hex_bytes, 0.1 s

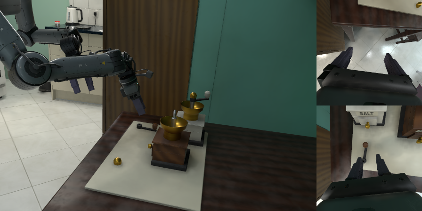R -37 418 1035, 42 91 6, 5 4 -100, 40. L -304 397 1172, 37 88 -29, -37 -15 -92, 94. Camera 1281, 3 36 93, 100 -8 0

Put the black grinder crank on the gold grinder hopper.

7B578085E7EE8137D092F800800800800800800000
